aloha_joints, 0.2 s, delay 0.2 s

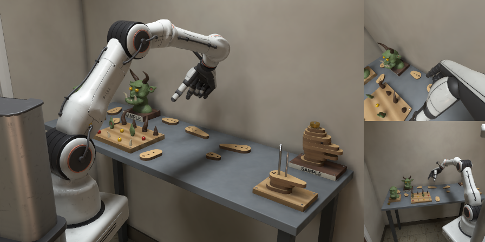R joints 23 36 71 20 74 -41, 745 -93 1036, -16 58 -80, 97 -5 -23, 99, tips 22 -15 175, 21 147 177, 9 62 105, -14 57 93, -30 55 84. Torso joints 489. Base. Camera -755 -594 1513, 89 30 -35, 31 -95 -1
[0.404, 0.623, 1.235, 0.352, 1.288, -0.716, 0.72, 0.022, -0.015, 0.175, 0.021, 0.147, 0.177, 0.009, 0.062, 0.105, -0.014, 0.057, 0.093, -0.030, 0.055, 0.084, 0.489, 0.000, 0.000, 0.000]

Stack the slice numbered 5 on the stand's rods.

[0.232, 0.801, 0.990, 0.126, 1.276, -0.708, 0.72, 0.022, -0.015, 0.176, 0.021, 0.148, 0.176, 0.009, 0.062, 0.105, -0.014, 0.057, 0.094, -0.030, 0.055, 0.084, 0.489, 0.000, 0.000, 0.000]
